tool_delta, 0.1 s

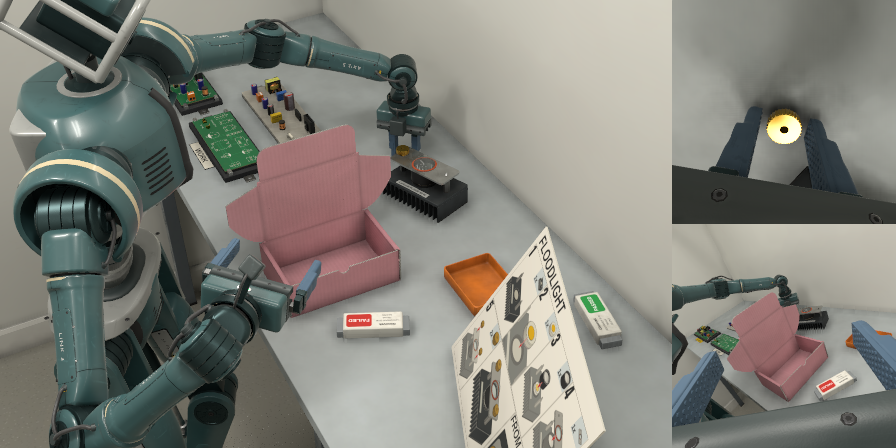R -144 874 1050, 31 12 94, 94 12 -32, 110. L 72 1250 1844, 1 100 -1, 91 -1 -41, 38. Base. Camera 1267, -4 61 79, 100 7 0

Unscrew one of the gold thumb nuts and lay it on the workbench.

R500500500 L500500500500500500504 B500500500
